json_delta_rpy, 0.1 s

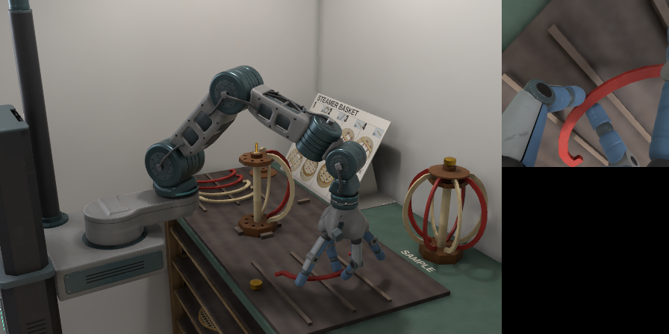R 459 -379 68, 0 0 -100, 1 100 0, 9, tips 0 -14 157, 110 0 149, 0 15 158, -111 0 148. Base. Camera -287 -1317 753, 45 82 -35, 87 -49 -2

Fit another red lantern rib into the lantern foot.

{"arm": {"position": {"x": -1.6, "y": 1.5, "z": 9.9}, "rotation": {"roll": -0.1, "pitch": -0.1, "yaw": -5.3}, "grip": 0.00, "index": {"index_x": -2.6, "index_y": 0.0, "index_z": 2.9}}}
